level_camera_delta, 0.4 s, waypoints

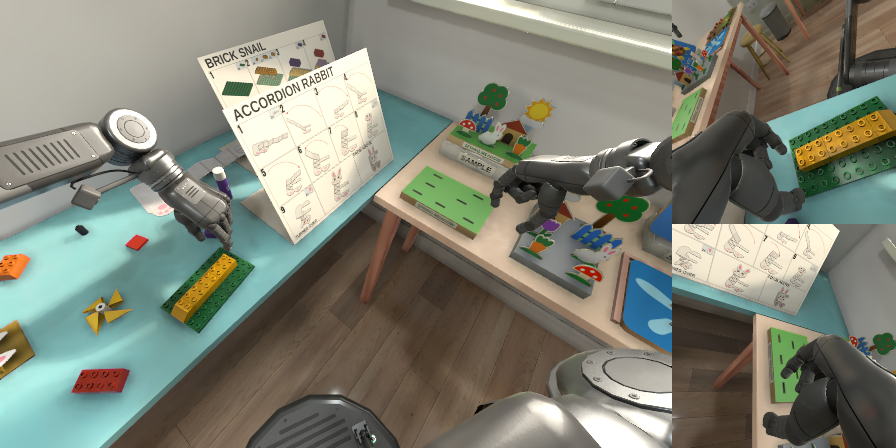R 314 335 302, 0 100 -1, -39 0 92, 28, tips 15 17 124, 15 76 125, 6 44 74, -10 40 66, -21 39 60. L -218 459 309, -1 100 -1, -94 0 35, 28, tips 15 -17 124, 15 -77 126, 7 -44 71, -10 -41 62, -22 -40 56. Base. Camera 1268, 4 78 62, 100 -6 0

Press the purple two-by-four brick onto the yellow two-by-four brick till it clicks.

R500500501t500500500i500501500m500500500r500500500l500500500 L470496575501460500499t500500500i500500500m500500502r500500503l500500503 B500500500
